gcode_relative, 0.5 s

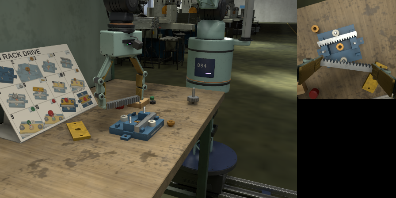R 1031 -81 102, 0 -1 -100, 92 -39 1, 150. Base. Camera 1849 387 401, -87 -39 -30, -41 91 1

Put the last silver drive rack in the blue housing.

G91 G1 X-9.3 Y20.2 Z-26.7 A0.6 B-0.2 C21.3 S139.3
